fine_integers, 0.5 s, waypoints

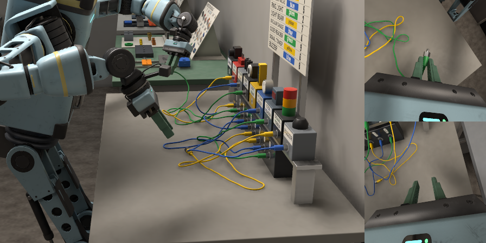R 344 -519 192, 56 0 -83, 1 -100 1, 33. L 397 285 142, -38 -39 -84, -71 70 0, 13. Base. Camera 276 -1743 649, 8 94 -33, 100 -8 0
34412,-51910,19205,29988,192,9098,3277,39674,28487,14158,9954,-23926,3034,1277,0,0,0

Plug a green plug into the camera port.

34392,-51907,19223,29988,191,9100,3277,42771,28081,14916,19903,-18155,5928,0,1,3,0
